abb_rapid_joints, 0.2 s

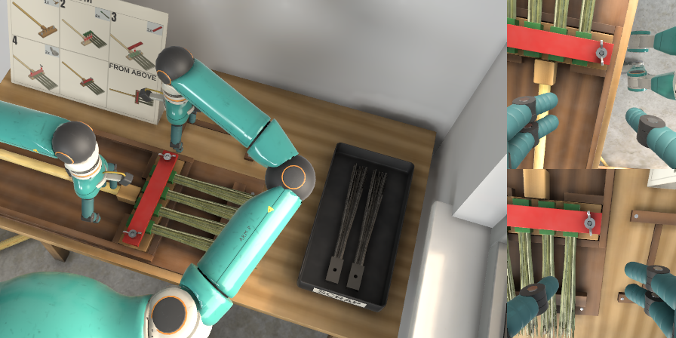R joints 125 68 -66 95 108 -106 65, 512 -182 185, 0 1 -100, 100 -10 0, 62, tips 0 -40 146, 12 39 146, -12 39 147. L joints 135 38 -62 110 -65 100 -79, 333 -36 185, 0 0 -100, -99 11 0, 63, tips 0 41 145, 12 -39 147, -12 -39 147. Torso joints 360. Base. Camera -141 -347 1269, 47 0 -88, 7 -100 4
T_ROB_R: MoveAbsJ [125.5,68.0,-66.2,95.5,107.8,-105.7,65.2], vmax, fine, tool0;
T_ROB_R: g_MoveTo 61.6;
T_ROB_R: Set_thumb [0.0,-39.8,145.7];
T_ROB_R: Set_index [11.5,38.6,146.3];
T_ROB_R: Set_middle [-11.5,39.3,146.6];
T_ROB_L: MoveAbsJ [135.4,37.8,-61.6,110.1,-64.7,100.1,-79.2], vmax, fine, tool0;
T_ROB_L: g_MoveTo 62.8;
T_ROB_L: Set_thumb [0.0,40.8,144.9];
T_ROB_L: Set_index [11.5,-39.3,146.5];
T_ROB_L: Set_middle [-11.5,-38.9,146.7];
Set_torso [360.1];
Set_base [0.0,0.0,0.0];

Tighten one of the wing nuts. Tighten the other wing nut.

Stop;
